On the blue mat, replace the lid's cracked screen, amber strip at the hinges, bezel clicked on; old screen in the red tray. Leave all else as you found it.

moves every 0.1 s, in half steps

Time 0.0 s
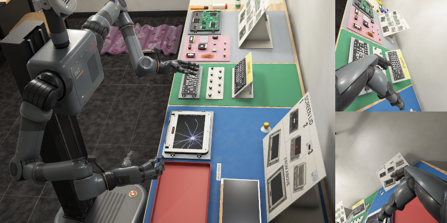C539 R462743488547516587588491454096t517487622i529606624m506607625r482607621e345763505 L508759642587513453460465415096t517513622i529394624m506393625r482393621e422703708

hold
R500496500 L500496500
R500488500e500488500 L500488500e500488500
R500474500e500472500 L500474500e500476500
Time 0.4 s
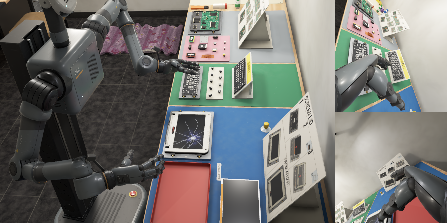C539 R462741488547516587588491454096t517487622i529606624m506607625r482607621e345762505 L509757642587513453460465415096t517513622i529394624m506393625r482393621e422702708

R500464500e500460500 L500462500e500464500
R500454500e500458500 L498454501e500452500
R500448500e501458497 L498448501e503444501
R500450500e501458497 L500450500e504446500
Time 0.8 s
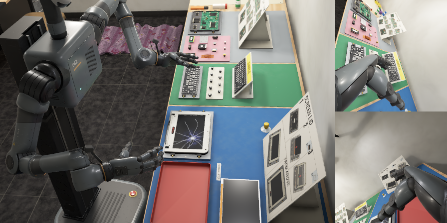C539 R462730488547516587588492454096t517487622i529606624m506607625r482607621e346753504 L508746642587513453460465415096t517513622i529394624m506393625r482393621e422691708

R500456500e499458498 L502456499e502454499
R500458500e500458500 L500460500e500460500
R498458501e498458501 L500458500e500460500
R498458501e500458500 L500458500e500460500
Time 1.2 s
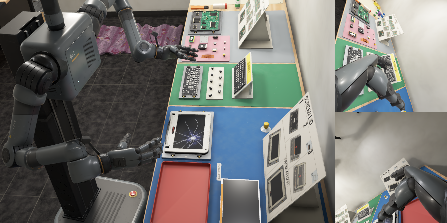C539 R462721488547516587588492454096t517487622i529606624m506607625r482607621e345744504 L508737642587513453460465415096t517513622i529394624m506393625r482393621e423682708

R500462500e501460502 L500462500e498464501
R500460500e501460502 L500460500e500460500
R500460500e500458500 L500458500e500460500
R500460500e500458500 L500458500e498460501
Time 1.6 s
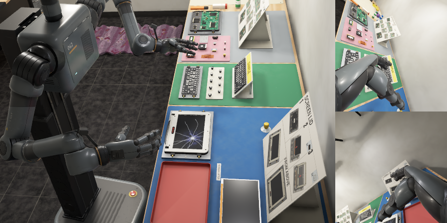C539 R462712488547516587588492454096t517487622i529606624m506607625r482607621e345735504 L508728642587513453460465415096t517513622i529394624m506393625r482393621e423673708

R500460500e500458500 L500460500e500460500
R500460500e500458500 L500460500e500460500
R500462500e501458502 L500462500e498464501
R500470500e500460504 L500470500e494474501
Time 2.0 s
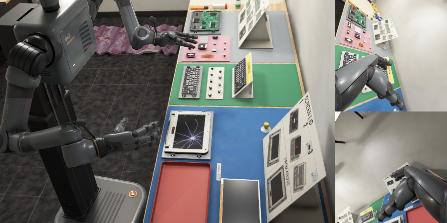C539 R462704488547516587588491454096t517487622i529606624m506607625r482607621e345726504 L509720642587513453460465415096t517513622i529394624m506393625r482393621e423664708

R500482500e500474504 L500482500e496486500
hold
hold
hold
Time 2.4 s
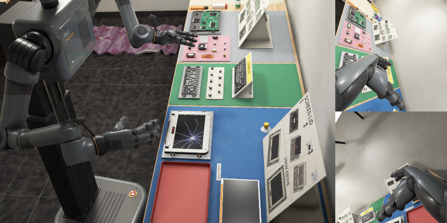C539 R462703488547516587588492454096t517487622i529606624m506607625r482607621e345722505 L509718642587513453460465415096t517513622i529394624m506393625r482393621e422663708

L500498500m500504500
Lm500524498r501516502
Lm500550481r504543493
Li500501500m500556457r505562466
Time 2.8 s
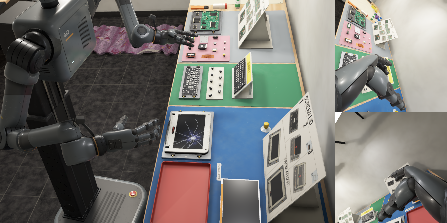C539 R462703488547516587588491454096t517487622i529606624m506607625r482607621e345722505 L508718642587513453460465415083t517513622i529394624m506432615r485424619e422663708

Lm500536457r503548449
Lm500514473r501524458
Lm500503491r500505480
Lm500501495r500501493
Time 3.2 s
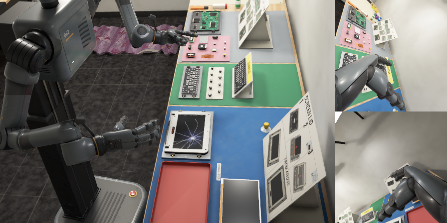C539 R462703488547516587588491454096t517487622i529606624m506607625r482607621e345722505 L509718642587513453460465415071t517513622i529395624m506456579r487460572e422663708

Lm500500496r500500495
Rm500496500 Lr500499496
Rm500476498r501485501
Rm500450481r504457493
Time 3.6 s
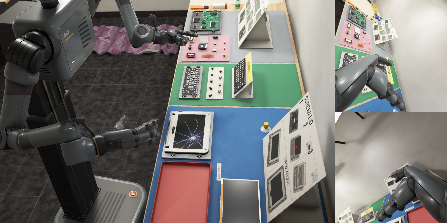C539 R462703488547516587588491454096t517487622i529606624m506600625r482604622e345722505 L509718642587513453460465415071t517513622i529395624m506456575r487460567e422663708

Ri500499500m500444457r505438466
Rm500464457r503451449
Rm500486473r501477457
Rm500497491
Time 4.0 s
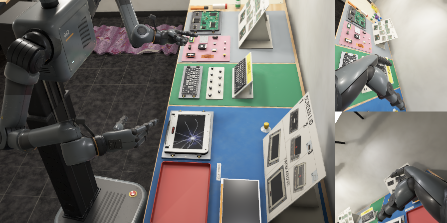C539 R462703488547516587588491454071t517487622i529605624m506545580r487540575e345722505 L509718642587513453460465415071t517513622i529395624m506456575r487460567e422663708

Rm500499495r500499493
Rm500500496r500500496
L500500500498500501500
L501504502489496502500
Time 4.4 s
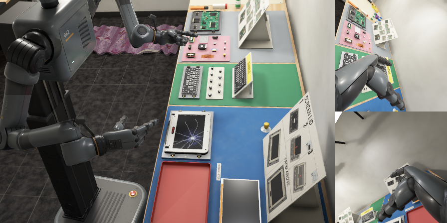C539 R462703488547516587588491454070t517487622i529605624m506544575r487540567e345722505 L509718642587513453460464416071t517513622i529395624m506456575r487460567e422662708

L504508502477492505500
L506512501466488509500e497512499
L507518500453482512500e498512501
L508522502440476513500e498512501
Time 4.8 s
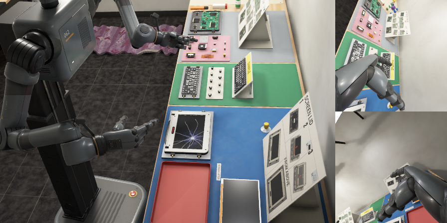C539 R462702488547516587588491454070t517487622i529605624m506544575r487540567e346723505 L510721643592506460473437427071t517513622i529395624m506456575r487460567e421665708

L507528500428472516500e494520499
L505532497420466519500e493522500
L499538491411460524500e494522499
L495540484406454527500e494524499
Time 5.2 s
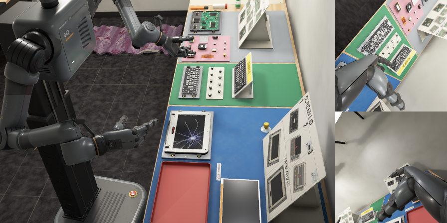C539 R462702488547516587588491454070t517487622i529605624m506544575r487540567e346722505 L511728643598503480496406467071t517513622i529395624m506456575r487460567e420670708

L491542477401448530500e493528497
L487542468398444532500e493526497
L482540459397442538500e492526495
L477534448399440541500e492530495
